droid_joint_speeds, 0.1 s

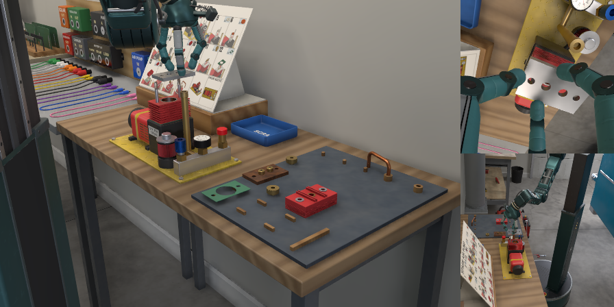R joints -95 40 77 -36 -94 -127, 103 539 216, 2 3 -100, -85 -53 -3, 44, tips 0 -24 152, 29 17 156, -30 17 156. Torso joints 787. Base. Camera 253 -648 468, -3 93 -38, 100 2 -3

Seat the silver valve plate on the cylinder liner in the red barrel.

[-0.03, 0.04, -0.12, -0.01, 0.04, 0.07, 0.80, 0.000, 0.000, 0.000, 0.000, 0.000, 0.000, 0.000, 0.000, 0.000, 0.000, 0.000, 0.000, 0.00]
